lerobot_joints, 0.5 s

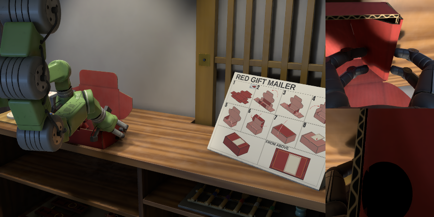R joints -19 -29 38 86 0 -62 -49, 528 -107 24, 70 -1 -71, 0 100 -1, 5, tips 18 -12 129, 18 9 128, -18 9 127, -18 -12 129. L joints -22 -21 53 72 21 -108 -36, 501 90 47, 33 12 -94, 0 99 13, 42, tips 18 29 130, 18 -29 129, -18 -28 130, -18 28 129. Torso joints 756. Base. Camera -592 -930 572, 83 46 -31, 48 -88 -2
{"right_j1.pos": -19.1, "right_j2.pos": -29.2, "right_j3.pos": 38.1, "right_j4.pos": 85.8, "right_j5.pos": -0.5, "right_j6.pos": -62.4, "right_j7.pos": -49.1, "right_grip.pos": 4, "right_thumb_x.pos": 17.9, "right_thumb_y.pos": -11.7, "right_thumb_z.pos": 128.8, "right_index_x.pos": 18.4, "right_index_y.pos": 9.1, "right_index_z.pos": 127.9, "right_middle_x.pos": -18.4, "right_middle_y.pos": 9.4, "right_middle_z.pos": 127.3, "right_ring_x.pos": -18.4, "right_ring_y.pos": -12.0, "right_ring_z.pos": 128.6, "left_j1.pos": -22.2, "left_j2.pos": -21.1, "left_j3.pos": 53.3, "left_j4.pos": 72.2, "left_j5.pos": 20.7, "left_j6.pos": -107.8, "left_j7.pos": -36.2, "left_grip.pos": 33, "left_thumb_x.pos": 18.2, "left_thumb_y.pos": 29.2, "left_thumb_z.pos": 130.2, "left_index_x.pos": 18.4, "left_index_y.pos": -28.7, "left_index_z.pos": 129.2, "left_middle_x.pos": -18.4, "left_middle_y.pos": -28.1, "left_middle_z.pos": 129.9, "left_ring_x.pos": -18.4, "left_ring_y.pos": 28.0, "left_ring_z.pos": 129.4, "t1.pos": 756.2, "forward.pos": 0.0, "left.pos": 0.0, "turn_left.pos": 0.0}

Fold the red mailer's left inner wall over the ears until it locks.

{"right_j1.pos": -19.1, "right_j2.pos": -29.1, "right_j3.pos": 38.0, "right_j4.pos": 85.7, "right_j5.pos": -0.8, "right_j6.pos": -62.2, "right_j7.pos": -49.1, "right_grip.pos": 0, "right_thumb_x.pos": 18.8, "right_thumb_y.pos": -1.7, "right_thumb_z.pos": 121.8, "right_index_x.pos": 18.4, "right_index_y.pos": -5.8, "right_index_z.pos": 116.0, "right_middle_x.pos": -18.4, "right_middle_y.pos": -5.0, "right_middle_z.pos": 117.6, "right_ring_x.pos": -18.4, "right_ring_y.pos": 4.7, "right_ring_z.pos": 117.9, "left_j1.pos": -20.4, "left_j2.pos": -24.9, "left_j3.pos": 45.7, "left_j4.pos": 78.9, "left_j5.pos": 9.5, "left_j6.pos": -85.1, "left_j7.pos": -44.7, "left_grip.pos": 5, "left_thumb_x.pos": 18.2, "left_thumb_y.pos": 18.2, "left_thumb_z.pos": 127.5, "left_index_x.pos": 18.4, "left_index_y.pos": -12.0, "left_index_z.pos": 126.4, "left_middle_x.pos": -18.4, "left_middle_y.pos": -14.1, "left_middle_z.pos": 126.3, "left_ring_x.pos": -18.4, "left_ring_y.pos": 12.9, "left_ring_z.pos": 126.4, "t1.pos": 756.0, "forward.pos": 0.1, "left.pos": 0.0, "turn_left.pos": 0.0}
